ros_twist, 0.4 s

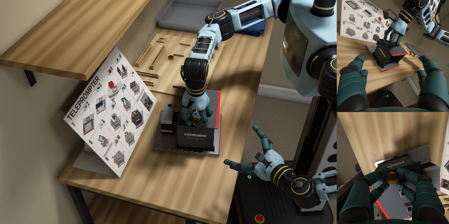R 444 117 164, 0 0 -100, 87 -50 1, 14, tips 18 -15 131, 19 15 131, -19 15 131, -19 -16 131. L 314 292 214, 48 -85 -20, -68 -51 53, 112, tips 19 66 131, 19 -66 131, -19 -66 131, -19 66 131. Base. Camera 521 958 1024, 1 -72 -69, -100 3 -5

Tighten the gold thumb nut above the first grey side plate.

right_twist: {linear: {x: 0.001, y: 0.000, z: 0.000}, angular: {x: 0.00, y: 0.00, z: 1.96}}
right_gripper: {position: 0.014}
right_thumb: {thumb_x: 0.000, thumb_y: 0.000, thumb_z: 0.000}
right_index: {index_x: 0.000, index_y: 0.000, index_z: 0.000}
right_middle: {middle_x: 0.000, middle_y: 0.000, middle_z: 0.000}
right_ring: {ring_x: 0.000, ring_y: 0.002, ring_z: 0.000}
left_twist: {linear: {x: 0.000, y: 0.000, z: 0.000}, angular: {x: 0.00, y: 0.00, z: 0.00}}
left_gripper: {position: 0.112}
left_thumb: {thumb_x: 0.000, thumb_y: 0.000, thumb_z: 0.000}
left_index: {index_x: 0.000, index_y: 0.000, index_z: 0.000}
left_middle: {middle_x: 0.000, middle_y: 0.000, middle_z: 0.000}
left_ring: {ring_x: 0.000, ring_y: 0.000, ring_z: 0.000}
cmd_vel: {linear: {x: 0.000, y: 0.000}, angular: {z: 0.000}}
